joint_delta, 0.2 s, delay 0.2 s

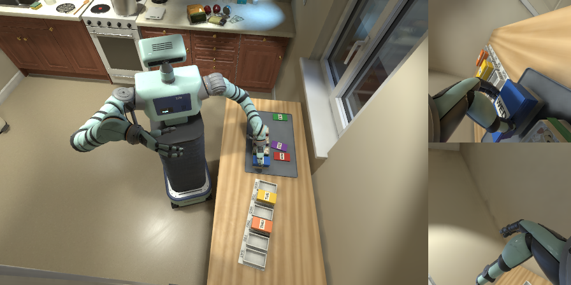R joints 91 52 -35 90 105 -54 97, 497 -12 696, -7 97 -24, 98 11 16, 81, tips 13 -10 103, 18 89 104, 3 90 105. L joints -20 41 14 116 61 -66 -6, 330 456 73, 11 27 -96, -94 34 -1, 51, tips 11 -7 104, 16 -70 105, 3 -71 105. Torso joints 352. Base. Camera 906 -3 1279, -53 15 -83, 24 97 2

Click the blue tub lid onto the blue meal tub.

R500501501501501499500500 L512532518534541443549485t504464491i500523496m500515496 B500500500
